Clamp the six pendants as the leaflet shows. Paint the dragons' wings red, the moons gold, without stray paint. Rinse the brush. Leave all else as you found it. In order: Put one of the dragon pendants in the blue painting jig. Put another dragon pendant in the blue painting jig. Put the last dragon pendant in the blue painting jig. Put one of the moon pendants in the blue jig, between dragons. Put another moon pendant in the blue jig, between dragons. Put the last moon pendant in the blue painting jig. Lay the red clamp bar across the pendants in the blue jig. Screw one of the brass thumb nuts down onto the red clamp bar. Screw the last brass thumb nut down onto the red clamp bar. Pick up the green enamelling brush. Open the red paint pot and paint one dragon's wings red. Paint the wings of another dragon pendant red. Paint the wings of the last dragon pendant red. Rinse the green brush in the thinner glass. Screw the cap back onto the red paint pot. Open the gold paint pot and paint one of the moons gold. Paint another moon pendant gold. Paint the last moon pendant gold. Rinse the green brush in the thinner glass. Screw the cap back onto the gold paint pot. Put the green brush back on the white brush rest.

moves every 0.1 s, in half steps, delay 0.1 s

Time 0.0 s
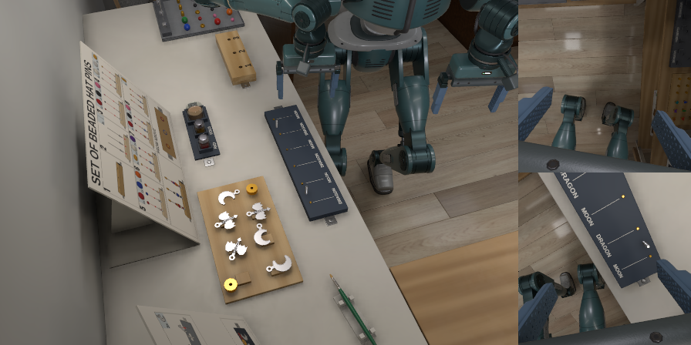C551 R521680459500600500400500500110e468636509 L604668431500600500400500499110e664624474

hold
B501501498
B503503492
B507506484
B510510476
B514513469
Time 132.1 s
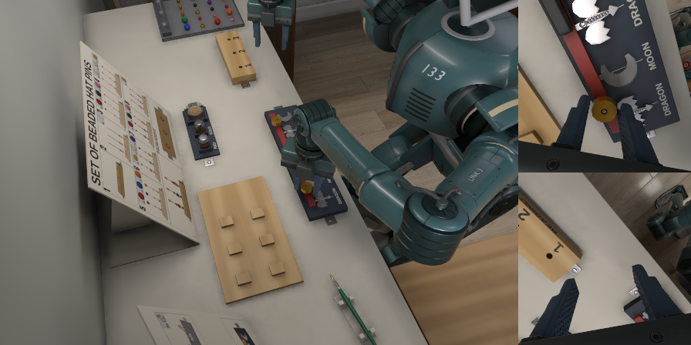C551 R503680510500600500597500477060e542639572 L520701406500600500597500474032e556637340

L500500500500444500500
hold
hold
L500500500500500500486
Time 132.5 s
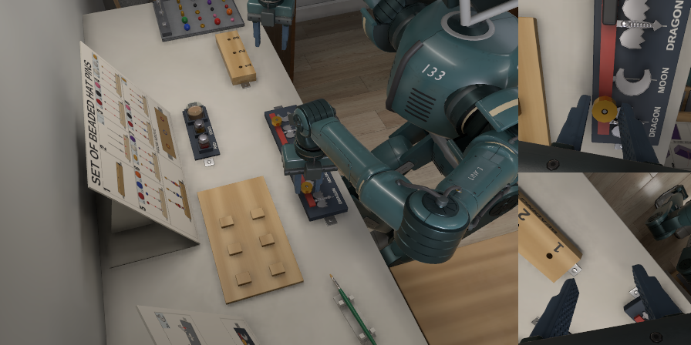C551 R503680510500600500597500477060e542639572 L520702406500600499600501510032e556636341

hold
hold
hold
L500500500500504500500
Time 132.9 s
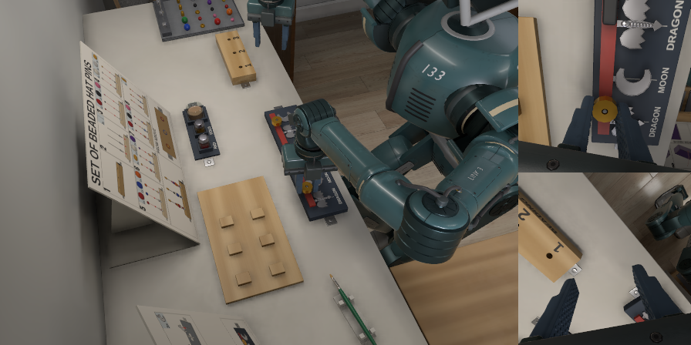C551 R503680509500600500597500477060e542639572 L520702406499600499600501510025e556636341

L500500500500538500500
L500500500500584500500e501504498
L500500500500610500500
L500500500498616499500
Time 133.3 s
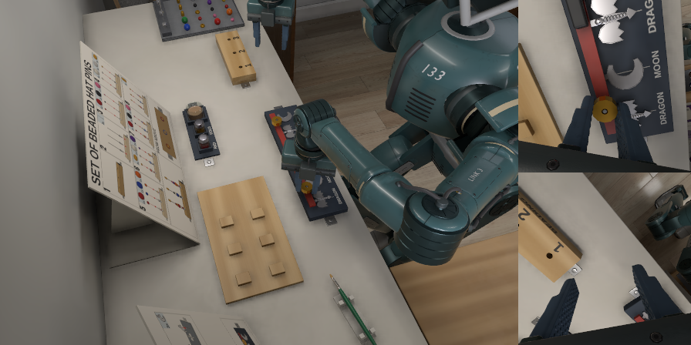C551 R503680509500600500597500477060e542638572 L520702406499600500596501471025e556637340

L500500500498618499500
L502500501498616499500
L502500501498616499500e497504503
L502500501498618499500
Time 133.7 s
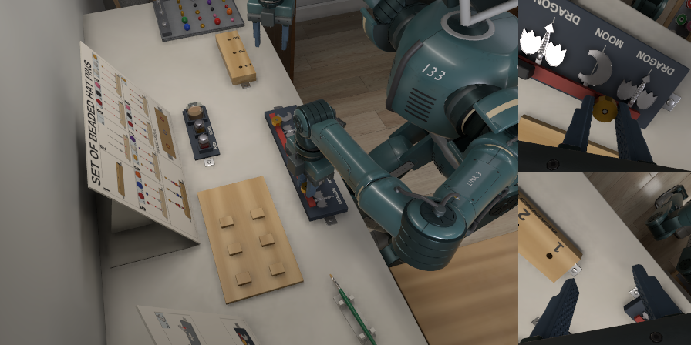C551 R503680509500600500597500477060e542638572 L520702406499600500541501409025e556640340

L503500499498618499500
L503500499496618499500
L503500499496616501500
L501500498497618501500e497506503
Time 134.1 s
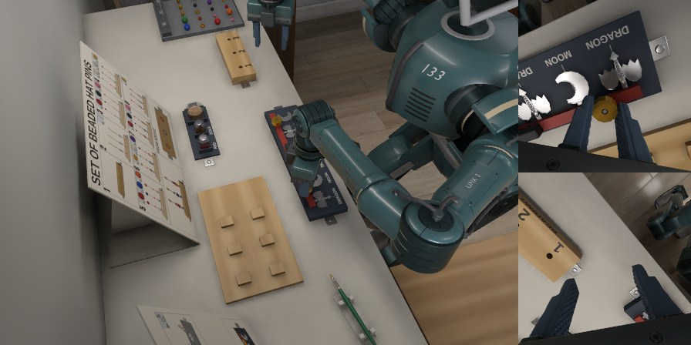C551 R503680510500600500597500477060e542638572 L520702406500600501457501410025e555642340

L501500498497618501500
L501500498497616501500
L501500496497596501500
L501500496497570501500
